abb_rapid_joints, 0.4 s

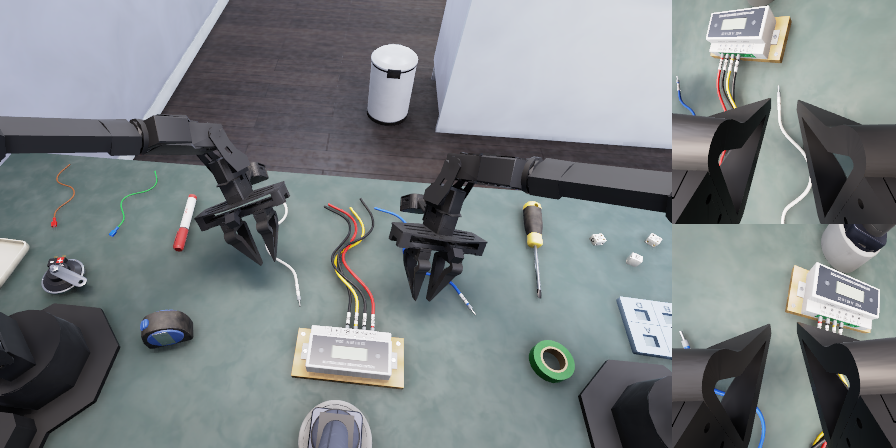R joints 50 21 98 34 82 20, 214 -117 82, -59 15 -79, -20 92 33, 24. L joints 41 11 110 41 70 27, 247 140 96, -46 -42 -78, -18 91 -38, 24. Camera -69 -4 627, 59 6 -80, 10 -99 1
T_ROB_R: MoveAbsJ [49.5,20.5,98.4,33.9,81.7,19.8], vmax, fine, tool0;
T_ROB_R: g_MoveTo 23.7;
T_ROB_L: MoveAbsJ [41.0,11.3,110.1,41.2,70.2,27.2], vmax, fine, tool0;
T_ROB_L: g_MoveTo 23.7;

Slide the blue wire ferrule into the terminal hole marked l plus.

T_ROB_R: MoveAbsJ [47.7,21.8,95.5,20.8,91.2,15.6], vmax, fine, tool0;
